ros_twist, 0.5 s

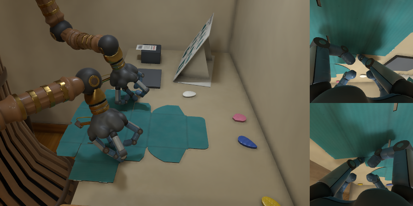R 524 -318 17, 33 -19 -92, 87 44 22, 13, tips 0 2 178, 34 0 132, 0 34 132, -34 0 133. L 558 72 17, 36 12 -93, -78 59 -22, 12, tips 0 -3 178, 34 0 132, 0 -34 132, -34 0 132. Base. Camera 602 -1043 689, 4 85 -53, 100 -2 3

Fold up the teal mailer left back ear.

right_twist: {linear: {x: -0.009, y: 0.002, z: 0.002}, angular: {x: 0.00, y: 0.00, z: 0.00}}
right_gripper: {position: 0.023}
right_thumb: {thumb_x: 0.000, thumb_y: -0.004, thumb_z: 0.002}
right_index: {index_x: 0.000, index_y: 0.000, index_z: 0.000}
right_middle: {middle_x: 0.000, middle_y: 0.000, middle_z: 0.000}
right_ring: {ring_x: 0.000, ring_y: 0.000, ring_z: 0.000}
left_twist: {linear: {x: -0.008, y: 0.002, z: 0.001}, angular: {x: 0.00, y: 0.00, z: 0.01}}
left_gripper: {position: 0.021}
left_thumb: {thumb_x: 0.000, thumb_y: 0.003, thumb_z: 0.000}
left_index: {index_x: 0.000, index_y: 0.000, index_z: 0.000}
left_middle: {middle_x: 0.000, middle_y: 0.000, middle_z: 0.000}
left_ring: {ring_x: 0.000, ring_y: 0.000, ring_z: 0.000}
cmd_vel: {linear: {x: 0.000, y: 0.000}, angular: {z: 0.000}}
